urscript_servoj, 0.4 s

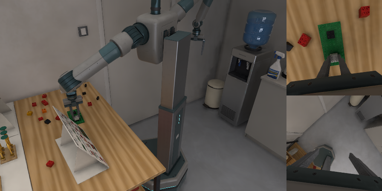R joints 35 145 -119 141 66 -18 73, -42 -538 326, 0 0 -100, -95 -31 0, 128. L joints 40 63 -79 97 -119 60 9, 454 448 36, 0 0 -100, -50 -86 0, 30. Torso joints 931. Base. Camera -671 1252 1030, 46 -71 -53, -84 -55 0
servoj([0.6156, 2.5263, -2.0729, 2.4690, 1.1544, -0.3066, 1.2717]) # right
rq_move(0) # right
servoj([0.6929, 1.1002, -1.3792, 1.6955, -2.0721, 1.0417, 0.1653]) # left
rq_move(194) # left
set_torso([0.931])
set_base([0.000, 0.000, 0.0000])

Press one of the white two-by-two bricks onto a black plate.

servoj([0.6876, 1.0929, -1.3801, 1.6826, -2.0748, 1.0345, 0.1620]) # left
rq_move(255) # left
set_base([0.000, 0.000, -0.0004])
